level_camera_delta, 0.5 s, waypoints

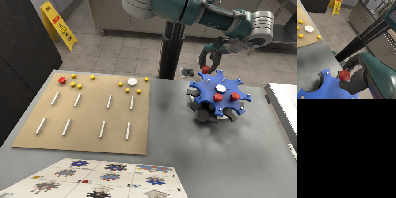R 255 405 460, 2 100 -9, -37 9 93, 27, tips 15 25 124, 23 67 125, 6 68 125, -10 43 56, -22 42 51. Base. Camera 611, 3 81 59, 100 -4 0

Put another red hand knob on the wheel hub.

R532524498500494499485t501520494i500491497m500490496r500499500l501499500 B500500500
